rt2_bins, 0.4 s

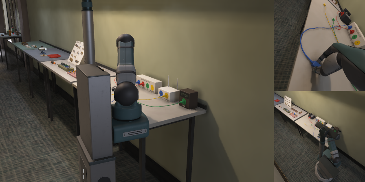R 254 562 18, -5 -15 -99, 34 93 -16, 6, tips 15 32 125, 15 61 125, 7 44 68. Base. Camera -364 -1132 683, 37 88 -29, 92 -39 0

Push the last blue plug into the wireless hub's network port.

0 129 135 128 119 103 180 255 129 129 127 128 128 128 128 128 128 128 128 128
